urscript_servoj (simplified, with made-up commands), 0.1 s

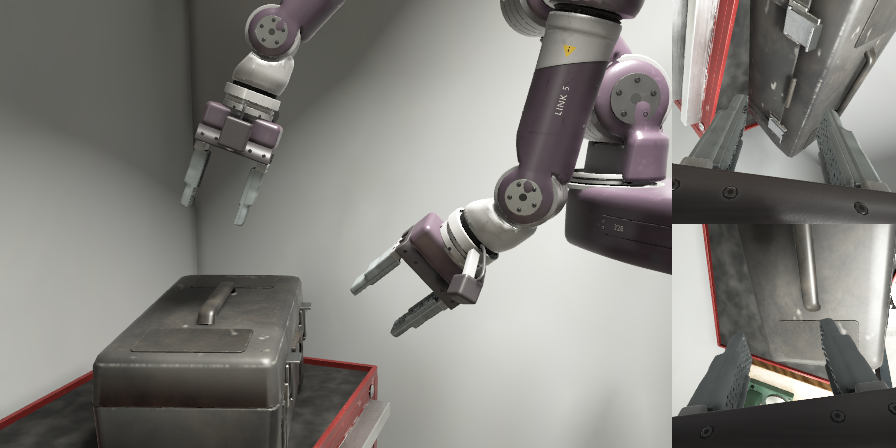R joints 24 36 -2 100 0 26 -87, 522 -400 326, 31 -14 -94, -84 43 -34, 60. L joints -56 41 25 100 0 -36 -72, 360 -257 214, 43 -63 -64, 60 -33 73, 60. Torso joints 998. Camera 749 398 433, -44 -88 -16, -89 45 0
right: servoj([0.4254, 0.6316, -0.0410, 1.7520, -0.0057, 0.4493, -1.5238])
right: rq_move(92)
left: servoj([-0.9796, 0.7175, 0.4377, 1.7387, 0.0014, -0.6252, -1.2493])
left: rq_move(91)
set_torso([0.998])

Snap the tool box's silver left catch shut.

halt
